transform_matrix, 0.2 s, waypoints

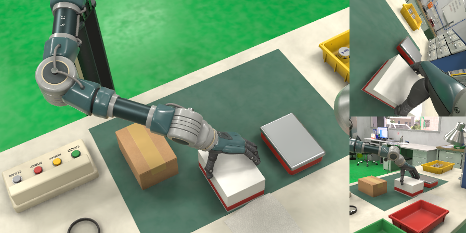R 562 -447 71, 18 -18 -97, 71 71 0, 96, tips 15 -16 120, 21 108 123, 4 105 125, -13 104 122, -28 102 103. Camera 749 -1191 1254, -25 57 -78, 94 32 -7
matrix: -0.684 0.706 0.182 0.562 0.682 0.708 -0.181 -0.447 -0.257 0.000 -0.966 0.071; gripper: 0.096; thumb: 0.015 -0.016 0.120; index: 0.021 0.108 0.123; middle: 0.004 0.105 0.125; ring: -0.013 0.104 0.122; little: -0.028 0.102 0.103

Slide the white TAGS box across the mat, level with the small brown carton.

matrix: -0.686 0.706 0.179 0.560 0.681 0.709 -0.184 -0.444 -0.256 -0.004 -0.967 0.070; gripper: 0.092; thumb: 0.015 -0.005 0.122; index: 0.021 0.096 0.127; middle: 0.004 0.100 0.126; ring: -0.013 0.103 0.122; little: -0.028 0.100 0.104
